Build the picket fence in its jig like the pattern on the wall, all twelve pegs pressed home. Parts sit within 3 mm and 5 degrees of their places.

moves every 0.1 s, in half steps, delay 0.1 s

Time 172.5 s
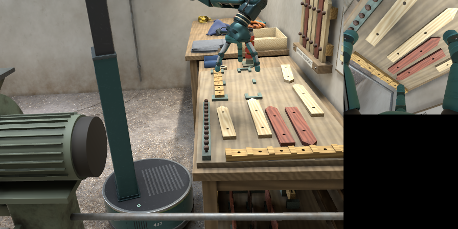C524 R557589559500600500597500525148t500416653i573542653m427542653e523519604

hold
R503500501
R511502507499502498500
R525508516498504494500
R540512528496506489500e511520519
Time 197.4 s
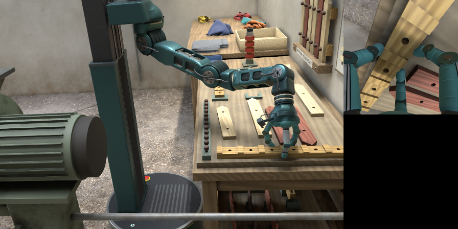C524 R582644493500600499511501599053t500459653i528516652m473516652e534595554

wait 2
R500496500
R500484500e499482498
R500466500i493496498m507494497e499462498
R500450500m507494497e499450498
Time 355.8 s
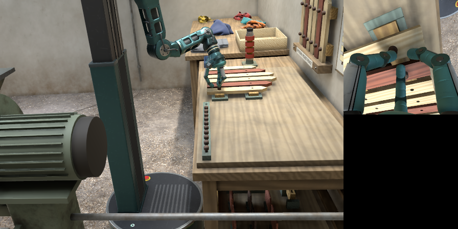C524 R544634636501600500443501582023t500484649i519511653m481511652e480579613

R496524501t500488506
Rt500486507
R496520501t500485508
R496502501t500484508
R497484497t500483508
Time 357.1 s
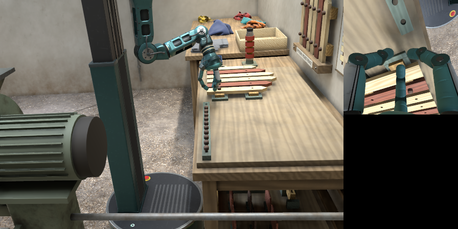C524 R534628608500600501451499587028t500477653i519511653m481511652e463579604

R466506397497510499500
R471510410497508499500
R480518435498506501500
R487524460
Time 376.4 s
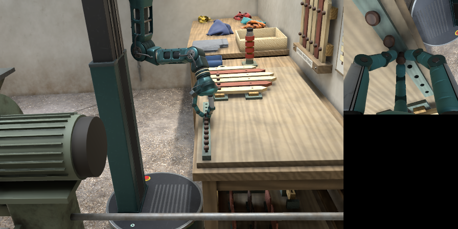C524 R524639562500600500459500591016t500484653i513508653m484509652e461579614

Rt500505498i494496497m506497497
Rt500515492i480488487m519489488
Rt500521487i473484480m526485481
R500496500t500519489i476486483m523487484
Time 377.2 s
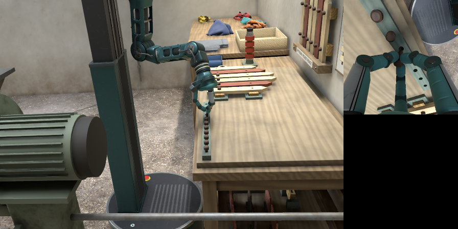C524 R525632563500600500459500591008t500487651i504502648m483510653e461579614

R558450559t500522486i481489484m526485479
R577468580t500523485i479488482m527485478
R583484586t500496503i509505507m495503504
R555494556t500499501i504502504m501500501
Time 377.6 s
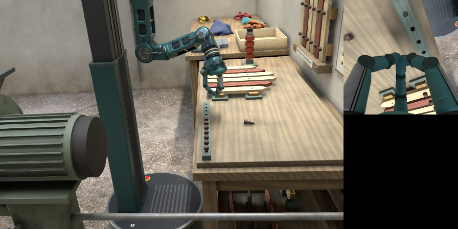C524 R538622577500600500458500591000t500491650i501501646m492505649e467580609

Rt500511494i491495495m514492491
R500500500t500499501i506504504m499500502
hold
R501500502502502499500t500492502i510506503m493504502
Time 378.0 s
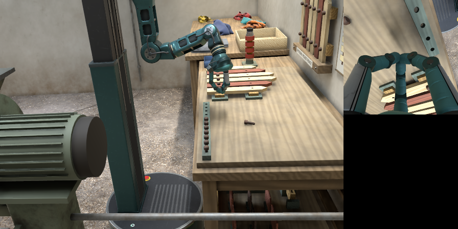C524 R543622582500600500459500591002t500489652i506503650m491505651e472580607

R507500506511512494500t500489500i512507501m490506500
R511500513520522490500t500488500i511507500m490506500
R514496516529532487500
R520492518534538483500
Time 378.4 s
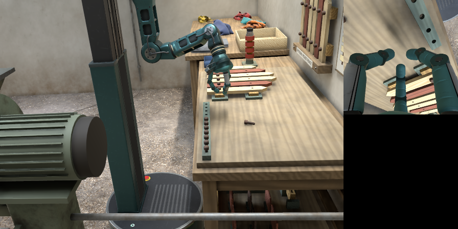C524 R544622584505599510469492595028t500477652i519511652m481511652e473580607

R521492516536542482500t500499500
R522494513535544485500
R523496511535546485500
R524496508535546485500
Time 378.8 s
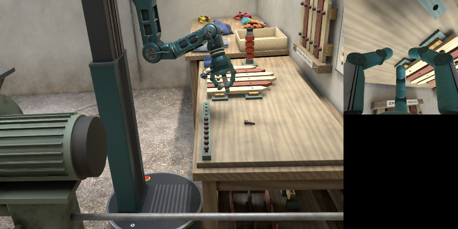C524 R550620588524592531498469595033t500475652i521512652m479512653e475580606

R520496503536546487500
R521496499534548489500
R521496494534548489500
R522498490533548490500
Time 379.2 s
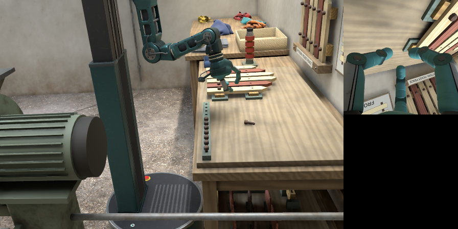C524 R555619589546579541525444579033t500475652i521512652m479512653e475580606

R519504487533548492500
R518512485533548492500
R516524479533550492500
R514530475534550494500
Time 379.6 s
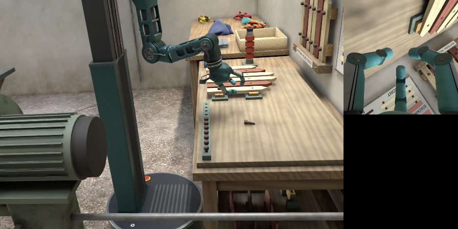C524 R560620586565565539544425549033t500475652i521512652m479512653e475580605

R511522472533548496500
R510510469533548496500
R507504467533550496500
R505500466533550498500
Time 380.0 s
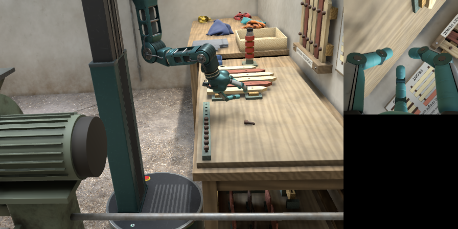C524 R563624579580554527553416510033t500475652i521512652m479512653e474580605

R499500464533548498500
R499502462535548498500
R494504462535548498500
R492506460536548499500
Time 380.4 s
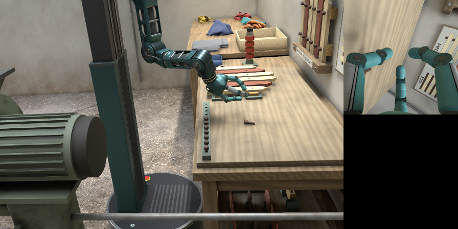C524 R563624571587548509548418469033t500475652i521512652m479512653e474580605

R491514463536548499500
R488522462536546499500
R484532463538546499500
R482538464538544499500
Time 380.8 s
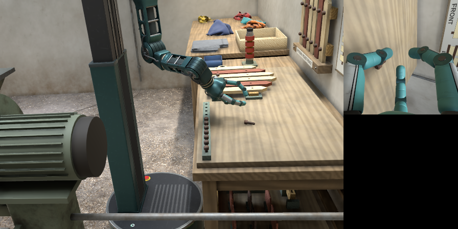C524 R561628562587548491531432434033t500475652i521512652m479512653e473580605

R479544467537542501500
R481542471534538500500
R484532480528530500500
R489518487519520499500
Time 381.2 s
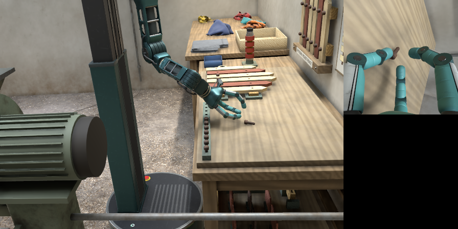C524 R557637554583552479507453412033t500475652i521512652m479512653e474580604

R495506493509510501500
hold
hold
R515514499497500499500
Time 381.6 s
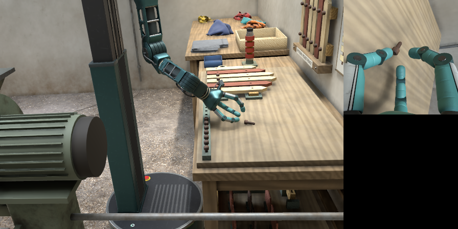C524 R556638553581554476501458409033t500475652i521512652m479512653e474580603

R526528497
R530528495
R526520495
R518512496
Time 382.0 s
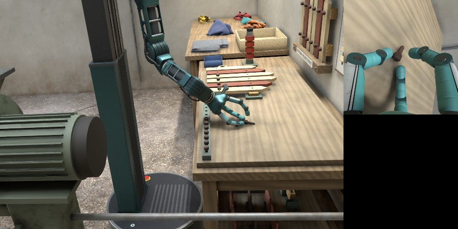C524 R561643552581553476501457410033t500475652i521512652m479512653e477579600

R511506496
hold
hold
Rt500502500i498499500m503499500
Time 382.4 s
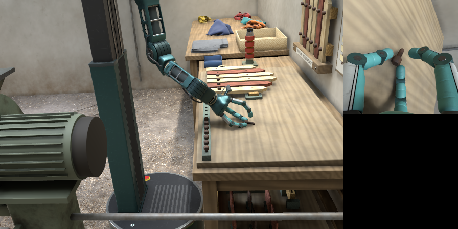C524 R563644552582553476501457410032t500476652i521512652m479512652e479579597

Rt500504500i496498500m504497500
hold
Rt500504500i496498500m505497500
Rt500504500i496498500
Rt500504500i496498500
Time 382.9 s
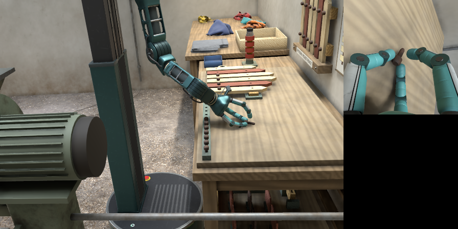C524 R563644552581553476501457410023t500480652i518510652m483510653e479579597

Rt500504498i494496497m507496496
Rt500509496i488493493m514492492
Rt500513493i484491490m519489488
Ri488493492
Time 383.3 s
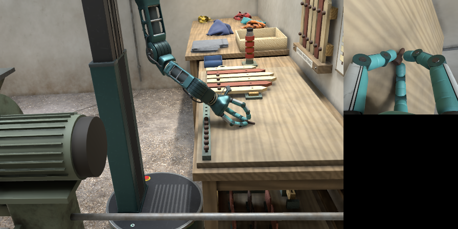C524 R563644552581553476501457410014t500483652i510506650m486508652e479579597

Rt500515493i493496496m518490489
Rt500514493i494497497
Rt500510496i500500501m513492494
R500498500m512492494
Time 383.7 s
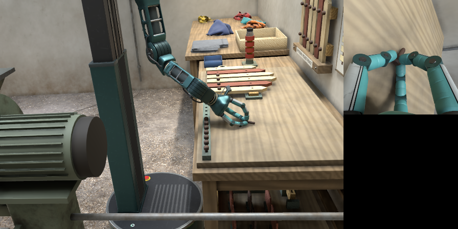C524 R563644552581553476501457410009t500483652i505503647m486508651e479579597

R500488500i499499500
R500476500i498499499m513492493
R500462500
R503450501t500509495i499499499m512492493
